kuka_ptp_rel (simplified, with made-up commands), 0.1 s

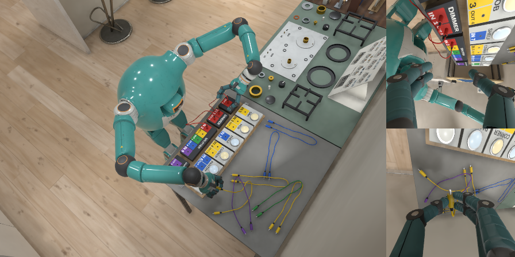R joints 112 69 -79 73 111 -77 -73, 632 -246 192, 24 28 -93, -24 94 23, 6, tips 0 -11 145, 12 12 146, -12 13 146. L joints 100 85 -71 108 -32 74 22, 392 143 197, -30 -68 -67, 94 -34 -8, 70, tips 0 44 146, 12 -43 147, -12 -43 147. Torso joints 440. Base. Camera 924 -510 1475, -39 30 -87, 77 62 -13

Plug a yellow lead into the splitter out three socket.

R: PTP_REL {A1 1.45, A2 1.05, A3 -0.27, A4 0.37, A5 2.27, A6 1.84, A7 7.76}
R: GRIP(0.0)
L: PTP_REL {A1 -0.57, A2 -0.32, A3 -0.33, A4 -0.22, A5 -0.11, A6 -0.18, A7 -0.40}
L: GRIP(70.2)
SET_torso({t1 2.4})
